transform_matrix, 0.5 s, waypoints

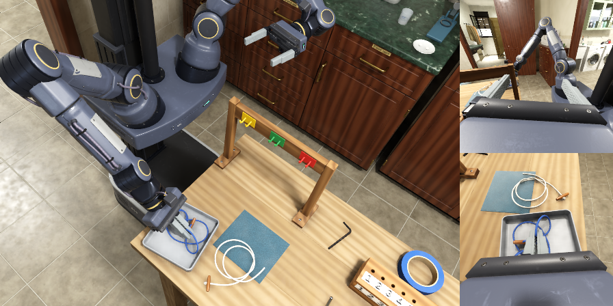R 482 -363 30, 68 12 -72, 17 -98 0, 3. L 341 94 281, -27 -96 -7, -96 27 -11, 110. Camera 763 -639 976, -31 48 -82, 77 63 8
right matrix: 0.713 0.174 0.680 0.482 0.127 -0.985 0.118 -0.363 0.690 0.002 -0.724 0.030; gripper: 0.003
left matrix: -0.126 -0.956 -0.267 0.341 -0.038 0.273 -0.961 0.094 0.991 -0.111 -0.071 0.281; gripper: 0.110

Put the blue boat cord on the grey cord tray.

right matrix: 0.708 0.173 0.685 0.483 0.127 -0.985 0.118 -0.363 0.695 0.003 -0.719 0.031; gripper: 0.030
left matrix: -0.127 -0.955 -0.267 0.342 -0.037 0.273 -0.961 0.094 0.991 -0.112 -0.070 0.281
